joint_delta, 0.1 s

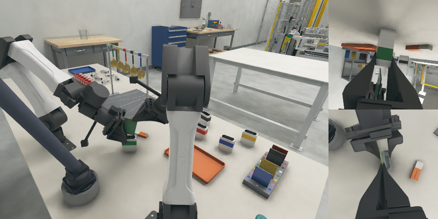R joints 39 19 91 73 53 83, 239 20 141, -42 44 -79, 72 70 0, 1. L joints 67 -27 156 0 106 12, 209 50 51, 55 -58 -60, 73 69 0, 24. Camera -150 -412 498, 70 53 -48, 63 -78 4

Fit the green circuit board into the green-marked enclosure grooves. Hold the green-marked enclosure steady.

R505500514483497508499 L500500500500500500490
